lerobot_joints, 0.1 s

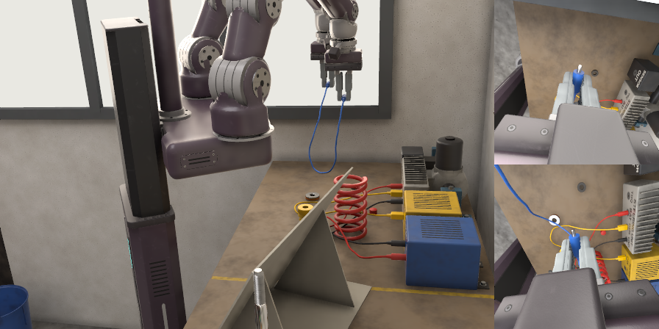R joints -37 24 27 75 0 54 -23, 423 83 1071, 1 0 -100, 86 -50 0, 12. L joints 10 28 3 105 0 44 47, 455 260 1068, -1 0 -100, 84 -54 0, 12. Torso joints 783. Base. Camera -233 -1297 1450, 24 91 -35, 96 -28 -7
{"right_j1.pos": -36.9, "right_j2.pos": 23.7, "right_j3.pos": 27.4, "right_j4.pos": 74.5, "right_j5.pos": -0.1, "right_j6.pos": 53.9, "right_j7.pos": -22.9, "right_grip.pos": 13, "left_j1.pos": 10.1, "left_j2.pos": 28.5, "left_j3.pos": 2.7, "left_j4.pos": 104.9, "left_j5.pos": 0.1, "left_j6.pos": 44.2, "left_j7.pos": 47.2, "left_grip.pos": 13, "t1.pos": 782.8, "forward.pos": 0.0, "left.pos": 0.0, "turn_left.pos": 0.0}

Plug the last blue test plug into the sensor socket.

{"right_j1.pos": -35.2, "right_j2.pos": 25.1, "right_j3.pos": 26.9, "right_j4.pos": 73.4, "right_j5.pos": -0.2, "right_j6.pos": 54.2, "right_j7.pos": -1.8, "right_grip.pos": 0, "left_j1.pos": 8.0, "left_j2.pos": 31.7, "left_j3.pos": 2.3, "left_j4.pos": 100.4, "left_j5.pos": 0.2, "left_j6.pos": 45.7, "left_j7.pos": 27.9, "left_grip.pos": 0, "t1.pos": 782.8, "forward.pos": 0.0, "left.pos": -0.1, "turn_left.pos": 0.0}
